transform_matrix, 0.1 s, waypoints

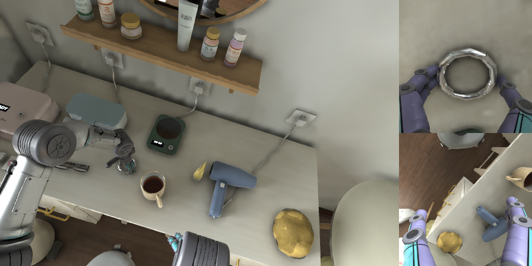R 325 13 1061, 0 0 -100, 0 100 0, 83, tips 0 -50 96, 8 49 97, -8 49 97. L 314 376 770, 0 -1 -100, -16 99 -1, 64, tips 0 40 96, 8 -35 97, -8 -35 97. Camera 277 43 1553, 38 36 -85, 85 -49 17
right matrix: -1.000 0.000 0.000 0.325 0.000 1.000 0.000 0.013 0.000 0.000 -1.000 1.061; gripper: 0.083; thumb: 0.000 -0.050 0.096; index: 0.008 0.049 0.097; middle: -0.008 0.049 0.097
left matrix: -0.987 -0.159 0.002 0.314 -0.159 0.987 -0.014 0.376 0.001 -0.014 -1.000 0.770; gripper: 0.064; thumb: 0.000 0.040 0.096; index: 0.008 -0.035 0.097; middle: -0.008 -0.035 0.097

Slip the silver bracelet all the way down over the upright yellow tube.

right matrix: -1.000 0.000 0.000 0.326 0.000 1.000 0.000 0.014 0.000 0.000 -1.000 1.060
left matrix: -0.987 -0.161 -0.001 0.314 -0.161 0.987 -0.019 0.376 0.004 -0.018 -1.000 0.788; gripper: 0.048; thumb: 0.000 0.030 0.096; index: 0.008 -0.027 0.096; middle: -0.008 -0.027 0.096
